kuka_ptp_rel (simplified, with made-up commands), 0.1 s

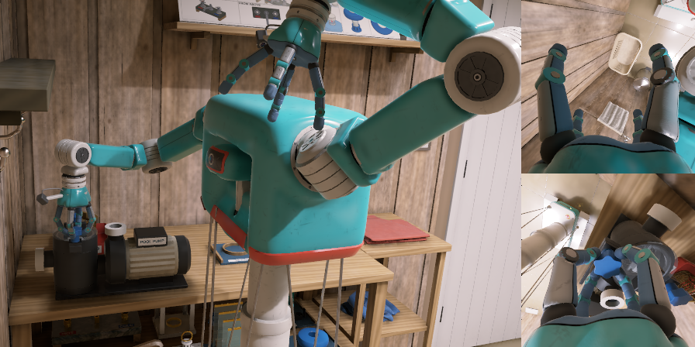R joints 27 55 -25 107 62 -102 145, 409 -367 206, 0 0 -100, -31 -95 0, 30, tips 0 -23 123, 21 0 123, 0 21 123, -21 0 122. L joints 47 124 25 131 -38 105 -62, 176 329 633, 40 14 -91, -43 -84 -32, 126, tips 0 73 123, 73 0 123, 0 -73 123, -73 0 123. Torso joints 657. Base. Camera 485 1003 709, -39 -89 -23, -92 39 6

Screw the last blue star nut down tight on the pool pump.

R: PTP_REL {A1 0.04, A2 0.06, A3 -0.07, A4 0.00, A5 0.06, A6 0.05, A7 -0.46}
R: GRIP(18.7)
R: SET_thumb({thumb_x 0.0, thumb_y -5.1, thumb_z 1.6})
R: SET_index({index_x 7.1, index_y 0.5, index_z 2.5})
R: SET_middle({middle_x 0.0, middle_y 6.6, middle_z 2.6})
R: SET_ring({ring_x -6.1, ring_y 0.5, ring_z 2.1})
